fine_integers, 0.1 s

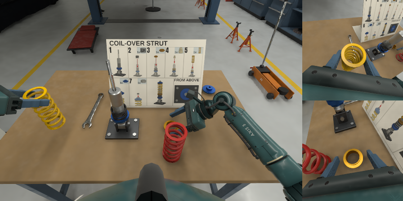R 468 -90 30, 6 74 -68, 100 -7 1, 84. L 441 356 200, 66 -38 -65, -51 -86 0, 64. Base. Head 0 45. Camera 111 0 521, 71 0 -71, 0 -100 0
46795,-8965,3041,-17961,-16877,-8017,8400,44076,35627,20020,25763,-7019,11864,6418,0,0,0,19,7850

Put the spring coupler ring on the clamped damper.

46781,-8641,2155,-17971,-16872,-8031,8400,44032,35618,20160,25743,-7017,11903,5444,-19,-11,0,25,7851
